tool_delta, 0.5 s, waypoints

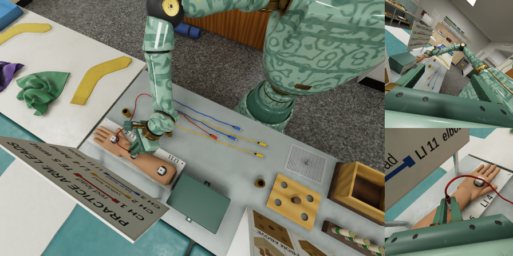R -242 632 169, -67 66 -32, -42 2 91, 10. L 458 320 53, -91 7 40, 33 -44 84, 110. Base. Camera 737, -3 93 38, 100 3 0

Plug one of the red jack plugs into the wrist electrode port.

R491502507499499499490 L500500501 B500500500
